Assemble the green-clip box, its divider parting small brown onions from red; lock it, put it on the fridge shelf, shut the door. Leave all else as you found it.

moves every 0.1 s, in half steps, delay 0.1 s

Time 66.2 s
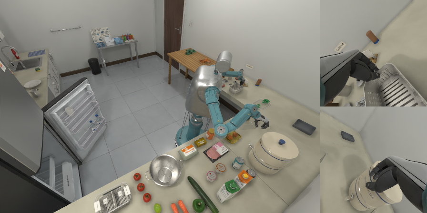C542 R696725439516599495594483470020t516529624i521565626m504564626e606710415 L772782668508600504414509450000t515461625i521446627m504446626e675726654

Lt504466482i498521488m501510493
Lt507456472i497529483m501513491
Lt506458473
L500492500500500502500t506459474m500514492
L500476502498500504500
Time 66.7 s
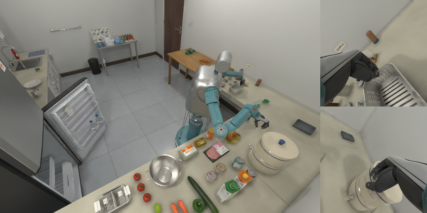C542 R696725439516599495594483470020t516529624i521565626m504564626e606710415 L772782668507600504414508450000t516457624i522447625m506446625e675726654

L502456502494500508500
L502438500492500512500
L502428502492500516500
L502426502490500516500
L502432502490500514500
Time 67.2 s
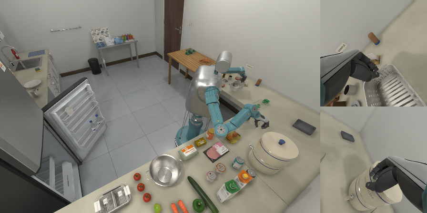C542 R696725439516599495594483470020t516529624i521565626m504564626e606710415 L772768669498600499413497450000t515458624i521448625m503446625e678720656

L502446500494500512500
L502466500496500508500
hold
hold
hold
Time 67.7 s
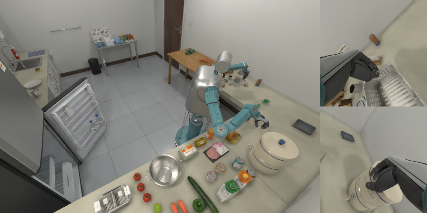C542 R696725439516599495594483470020t516529624i521565626m504564626e606710415 L773758668491599494414489450000t515458624i521448625m503446625e683714655

hold
L498484500
L498466492
L492458466500504500500e492484514
L486464434500506500500
L478480410500508498500
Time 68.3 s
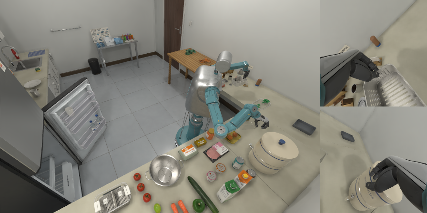C542 R696725439516599495594483470020t516529624i521565626m504564626e606710415 L771752664491599495413489452000t515458624i521448625m503446624e682712658

L476494396498508498500
L474500390498510498500
L476500390500510498500
L476502390500510498500
L476500390498510498500
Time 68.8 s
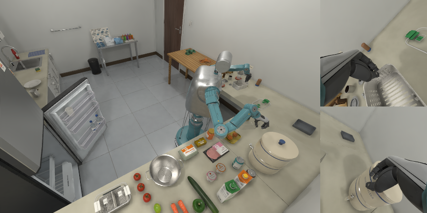C542 R696725439516599495594483470020t516529624i521565626m504564626e606710415 L766750639493600496410492458000t515458624i521448625m503446624e680716657

L474500390498510498500
L474500392500510498500
L476500390500510498500
L476502390498510498500
L476502390498510498500
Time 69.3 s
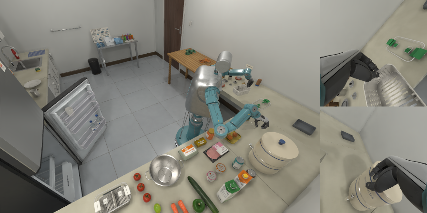C542 R696725439516599495594483470020t516529624i521565626m504564626e606710415 L759750610495600496406494466000t515458624i521448625m503446624e684724648

L474500392500510500500
L474500390500510500500
L474500390500510498500e528518436
L476500390500510498500e526514432
L476500392500510498500e524514428
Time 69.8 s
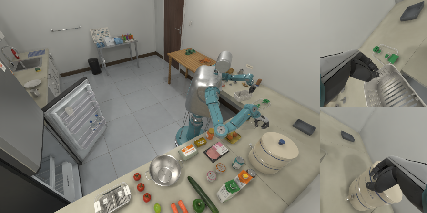C542 R696725439516599495594483470020t516529624i521565626m504564626e606710415 L752751581497600497403496475000t515458624i521448625m503446624e692730632

L474502392498510498500e520514422
L474502392498510498500e518512420
L474500392500510498500e516506418
L476500392500510498500e512502416
L476500396500508498500e508498420
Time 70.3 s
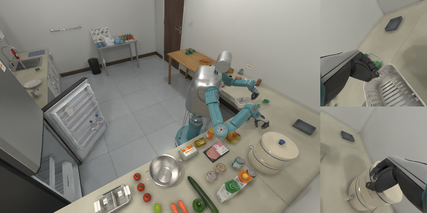C542 R696725439516599495594483470020t516529624i521565626m504564626e606710415 L746751552499600497401498484000t515458624i521448625m503446624e697733612

L478502406498508498500
L484500428498506498500
L490500454500504498500
L494500478
L498500492t508459474i497529482
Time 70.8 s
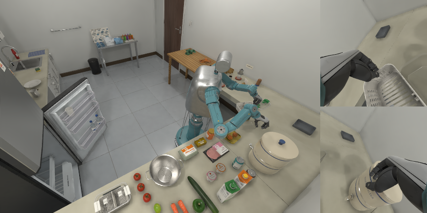C542 R696725439516599495594483470020t516529624i521565626m504564626e606710415 L741751531501600497401501490000t515458624i521448625m503446624e698733595

L500500498
hold
hold
hold
hold
L502500482e510488492
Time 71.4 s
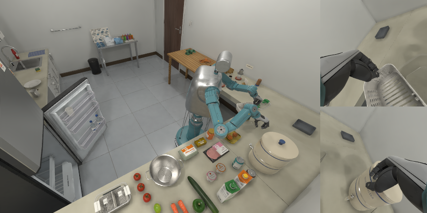C542 R696725439516599495594483470020t516529624i521565626m504564626e606710415 L741751530501600497401501490000t515458624i521448625m503447624e698733594

L504500462500502500500e518474480
L506500438e522458460
L508500422e514460440
L510500412e502466422
L510504412500502502500
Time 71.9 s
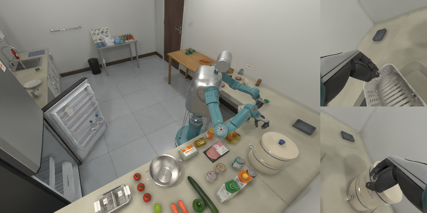C542 R696725439516599495594483470020t516529624i521565626m504564626e606710415 L742751518501600497400501491000t515458624i521448625m503447624e701725586

L508516432
L504530458e492490468
L502544480498500498500e498498492
L500550494498500496500e496508504
L498550500500500496500e492518508
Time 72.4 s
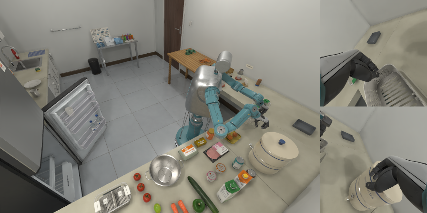C542 R696725439516599495594483470020t516529624i521565626m504564626e606710415 L744757503501600497400501491000t515458624i521448625m503447624e700721572

L496546500500502494500
L496544500500500492500
L496538500500500492500
L496532500500500494500
L496526500500500494500
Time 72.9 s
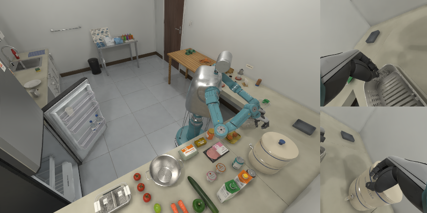C542 R696725439516599495594483470020t516529624i521565626m504564626e606710415 L743769503507600498401507492000t515458624i521448625m503447624e697726574

L498514500
L498506500
hold
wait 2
Lt503477490i499515493m501507497
Lt499500500i500501500m500501500
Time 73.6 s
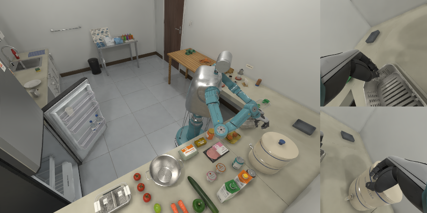C542 R696725439516599495594483470020t516529624i521565626m504564626e606710415 L743773503509600498401509492000t515458624i521448625m503447624e696728574

Lt500501500i499499500m500499500
Lt499501500i497498500m500498500
Lt500501499i499498499m500498499
Lt500501499i499497499m500497499
Lt500508499i500492500m500493500
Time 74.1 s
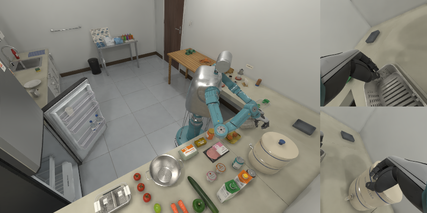C542 R696725439516599495594483470020t516529624i521565626m504564626e606710415 L743773503509600498401509492002t515461625i522446625m503444625e696728574

Lt500507500i500493500
Lt500505501i500496501m501497501
hold
L500494500
L500484500
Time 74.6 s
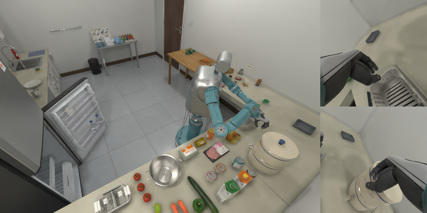C542 R696725439516599495594483470020t516529624i521565626m504564626e606710415 L743773503509600498401509492015t515468624i521439626m504439625e696728574

L500470500
L500458500
L500456500
L500464500
L500478500
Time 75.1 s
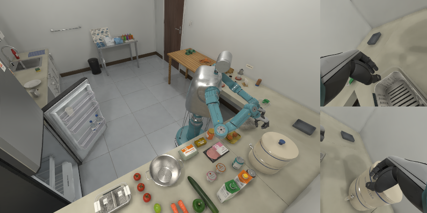C542 R696725439516599495594483470020t516529624i521565626m504564626e606710415 L743765503509600497401509492014t515468625i521439626m504439625e697726574

L500490500
hold
hold
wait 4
B499504499
B497513494
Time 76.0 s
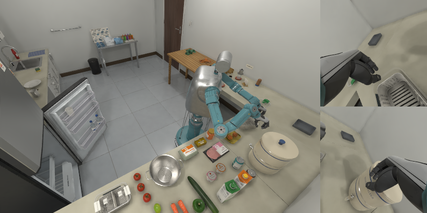C542 R696725439516599495594483470020t516529624i521565626m504564626e606710415 L743762503509600498401509492014t515468625i521439626m504439625e698725574

B493525488
L502498504 B489537483
B486547479
B484555475
L500500502 B484558473
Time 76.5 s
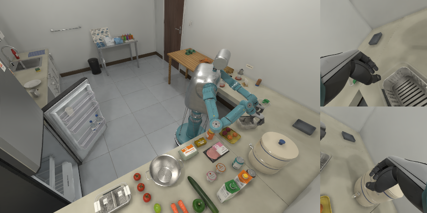C542 R691725450516599494592483466020t516529624i521565626m504564626e600710431 L741762512509600497400509496014t515468625i521439626m504439625e700724585

B484558473
B485556474
B486550477
B488541481
B491529486
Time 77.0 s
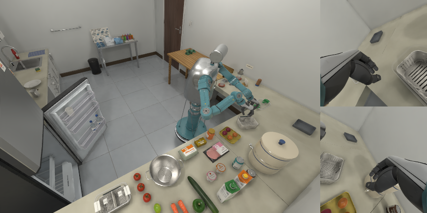C542 R683725475515599492588483457020t516529624i521565626m504564626e590710464 L739762531509600496401509506014t515468625i521439626m504439625e705724608

B495516492
hold
hold
hold
hold
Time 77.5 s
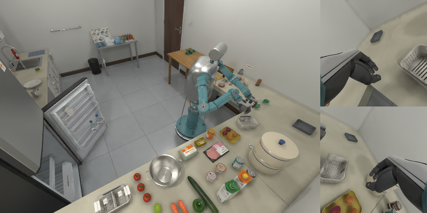C542 R681725481515599492587483454020t516529624i521565626m504564626e588710474 L738762536509600496401509509014t515468625i521439626m504439625e707725614

hold
hold
hold
R508492488t499496500i500504500m500504500 L504496514500506500500
R520482474500498500500t499491500i500509500m500510500 L508492532500512500500
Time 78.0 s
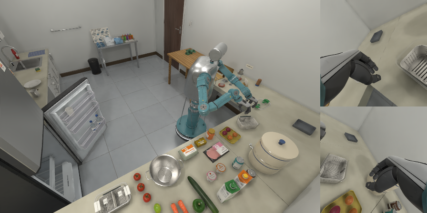C542 R681725481515599492587483454021t516529624i521565626m504564626e588710473 L738762536509600496401509510014t515468625i521439626m504439625e707724613

R536470456500496500500t500485500i500514500m500515500 L514488556500522498500
R546458440500494500500t500483500i500516500m500516500 L518482572500530498500
R554450428498494500500t500488500 L520478586500534498500
R558448422498494500500 L520476592500538498500e536492624
R560448422498494500500 L522476594502538498500e530482628
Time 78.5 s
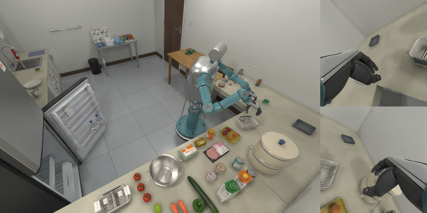C542 R692715466515599493589484458057t515511625i521583626m504583626e599709473 L742757554510599493406511533014t515468625i521439626m504439625e714727634

R560446422498494498500 L524474594500538498500e520474626
R558446420498494498500 L524476594500538500500e510468626
R558448418498494498500 L522476594500538500500
R558458418498490498500 L522476594500538498500
R550478420496484500500 L522476592500538498500
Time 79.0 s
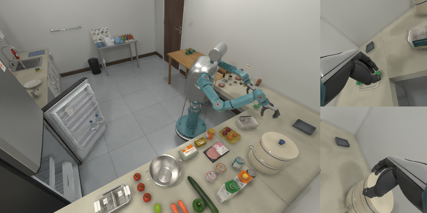C542 R707701445516599494592483464059t515510625i521584626m504584626e619700473 L748751578509599490424513564014t515468625i521439626m504439625e719720667

R522526444494476500500 L522478590502536498500
R492572472494470498500 L522480582502534498500
R468598498496472498500 L516484562500526498500
R458598520498476498500 L510486540500516500500
R452590540498482500500 L504494522500508500500
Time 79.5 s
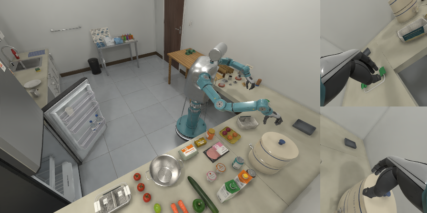C542 R708715437517598494597482486059t515510625i521584626m504584626e623700475 L753745598508599488445514582014t515468625i521439626m504439625e713708692

R450582554498488500500
R448576564500494500500
R446574566502494500500
R446574566502494500500e408522506
R446574566500494500500
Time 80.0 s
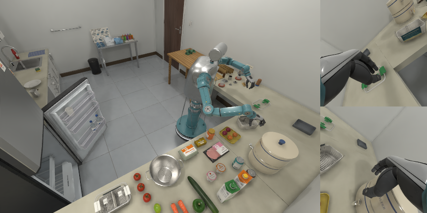C542 R694736452518598495598481496059t515510625i521584626m504584626e600715475 L754745600508599488447514584014t515468625i521439626m504439625e712706694

R446574568
R448574566500494502500
R448576566
R446576566502494500500
R446574566502494500500
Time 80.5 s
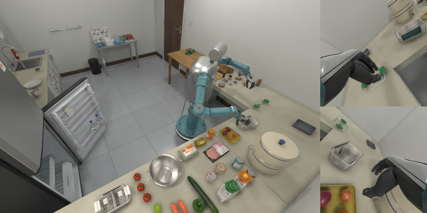C542 R681755470518598495598482500059t515510625i521584626m504584626e579716478 L754745600508599488447514584014t515468625i521439626m504439625e712706694

R448574564500494500500
R458578554
R468578540
R482564522500498502500
R492546508
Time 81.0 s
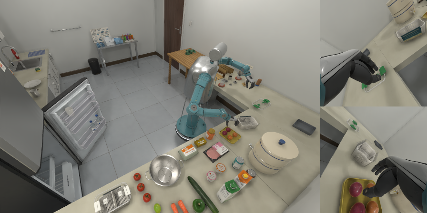C542 R670775484519598496598481503059t515510625i521584626m504584626e566718484 L754745600508599488447514584014t515468625i521439626m504439625e712706694

R500524500
R500510500
hold
R500502500
hold
hold
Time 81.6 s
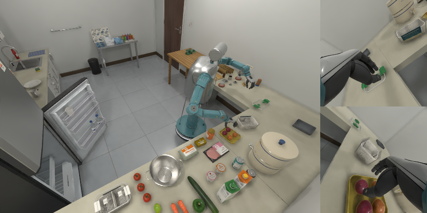C542 R669780484518598496598482504059t515510625i521584626m504584626e566721485 L754745600508599488447514584014t515468625i521439626m504439625e712706694

hold
hold
hold
L500502500
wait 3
R496510498500500494500
R492524498502500488500
